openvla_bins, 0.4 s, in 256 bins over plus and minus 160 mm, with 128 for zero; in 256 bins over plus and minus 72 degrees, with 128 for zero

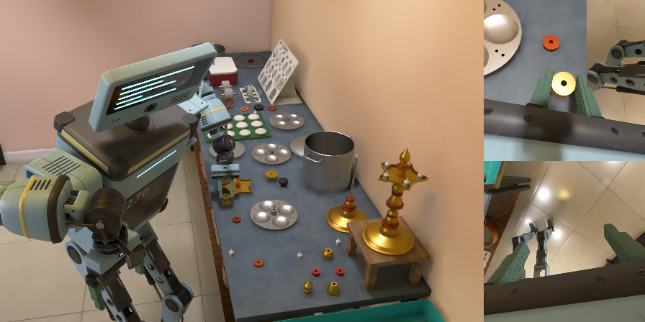R -266 273 1034, 0 84 54, -54 45 -71, 110. L -60 135 1856, 6 97 -24, -100 5 -6, 32. Base. Camera 1169, 0 -84 -54

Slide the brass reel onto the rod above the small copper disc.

128 128 128 128 128 128 255 173 78 105 128 127 128 1 128 128 128
